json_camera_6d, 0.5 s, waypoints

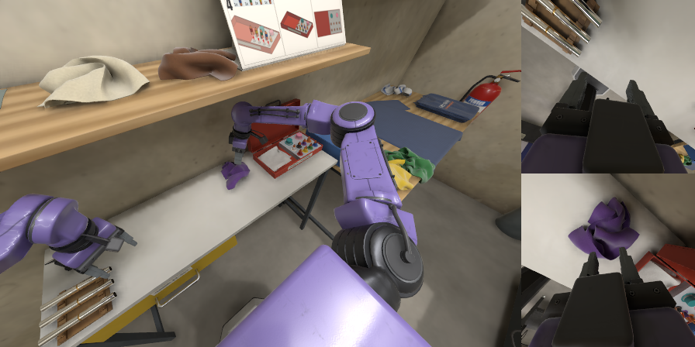R -92 -68 748, -17 65 74, 11 -74 67, 40. L -377 219 457, 0 67 74, 37 -69 62, 74. Base. Head -38 48. Camera 617, 0 -67 -74
{"right": {"position": [-0.092, -0.068, 0.748], "rotation": [-0.979, -0.197, -0.051, 0.114, -0.738, 0.665], "gripper": 0.040}, "left": {"position": [-0.377, 0.219, 0.457], "rotation": [-0.930, -0.272, 0.248, 0.368, -0.689, 0.625], "gripper": 0.074}, "base": [0.000, 0.000, 0.000], "head": [-0.665, 0.838]}

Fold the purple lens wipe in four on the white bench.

{"right": {"position": [-0.093, -0.065, 0.770], "rotation": [-0.983, -0.183, -0.021, 0.123, -0.737, 0.665], "gripper": 0.024}, "left": {"position": [-0.377, 0.219, 0.457], "rotation": [-0.930, -0.272, 0.248, 0.368, -0.689, 0.625], "gripper": 0.074}, "base": [0.000, 0.000, 0.000], "head": [-0.665, 0.838]}
